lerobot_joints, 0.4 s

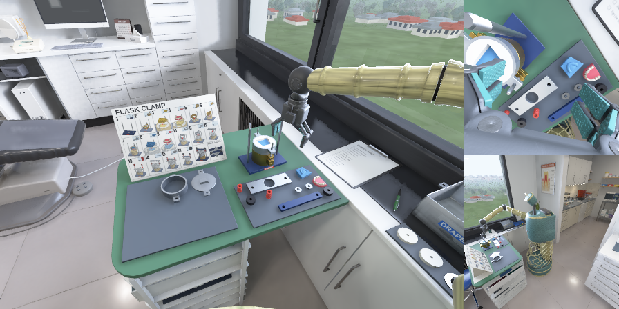R joints 118 47 57 97 -73 -76 -95, 786 -293 172, 1 0 -100, -68 -73 -1, 108. Torso joints 544. Base. Head -5 40. Camera 135 -9 657, 76 -7 -64, -9 -100 0
{"j1.pos": 117.6, "j2.pos": 47.3, "j3.pos": 57.2, "j4.pos": 96.8, "j5.pos": -73.1, "j6.pos": -76.1, "j7.pos": -94.6, "grip.pos": 96, "t1.pos": 543.6, "forward.pos": 0.0, "left.pos": 0.0, "turn_left.pos": 0.0, "pan.pos": -5.2, "tilt.pos": 40.1}

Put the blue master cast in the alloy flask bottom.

{"j1.pos": 117.1, "j2.pos": 52.2, "j3.pos": 53.5, "j4.pos": 101.2, "j5.pos": -76.6, "j6.pos": -72.6, "j7.pos": -78.1, "grip.pos": 96, "t1.pos": 543.6, "forward.pos": 0.1, "left.pos": 0.0, "turn_left.pos": 0.0, "pan.pos": -5.3, "tilt.pos": 40.1}
